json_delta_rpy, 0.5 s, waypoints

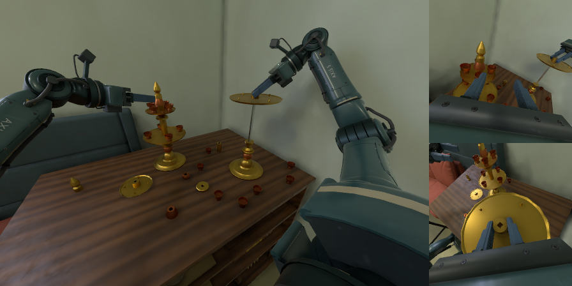R 430 -519 351, 57 44 -69, 61 -79 0, 28. L 616 -181 347, 31 -92 -24, -95 -32 2, 60. Base. Head -39 29. Camera 101 -58 441, 68 -55 -48, -63 -78 0

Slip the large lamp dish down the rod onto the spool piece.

{"right": {"position": {"x": -0.7, "y": -0.9, "z": -108.6}, "rotation": {"roll": 0.1, "pitch": -0.1, "yaw": 0.0}, "grip": 0.00}, "left": {"position": {"x": -0.3, "y": 0.7, "z": 0.5}}, "head": {"pan": -0.1, "tilt": 0.0}}
